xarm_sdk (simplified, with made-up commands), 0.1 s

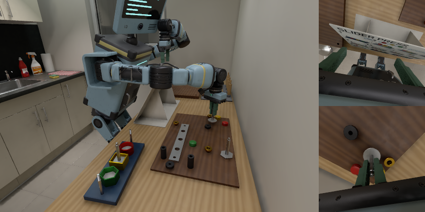R 610 -129 71, 0 0 -100, -75 66 0, 11. L 289 76 312, 0 0 -100, 0 -100 0, 110. Base. Camera 583 -1018 478, -28 88 -39, 96 29 -3
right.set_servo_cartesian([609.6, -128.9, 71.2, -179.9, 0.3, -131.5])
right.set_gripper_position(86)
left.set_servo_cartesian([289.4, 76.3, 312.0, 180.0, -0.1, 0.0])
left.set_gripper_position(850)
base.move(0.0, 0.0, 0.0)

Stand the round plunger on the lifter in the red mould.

right.set_servo_cartesian([590.9, -148.5, 91.1, -179.8, 0.3, -131.6])
right.set_gripper_position(55)
left.set_servo_cartesian([289.0, 76.2, 312.3, 180.0, -0.1, 0.0])
